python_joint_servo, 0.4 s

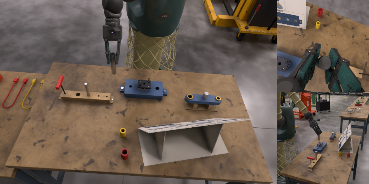R joints 169 10 -9 130 135 6 36, 648 -347 1154, 53 -6 -84, -11 -99 0, 21. Torso joints 665. Camera 1292 -349 1744, -60 12 -79, 13 99 6
arm.servo_j([2.950, 0.180, -0.163, 2.274, 2.355, 0.113, 0.633])
arm.gripper.move(0.021)
torso.move(0.665)

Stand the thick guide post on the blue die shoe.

arm.servo_j([2.899, 0.052, -0.001, 2.304, 2.368, 0.031, 0.717])
arm.gripper.move(0.000)
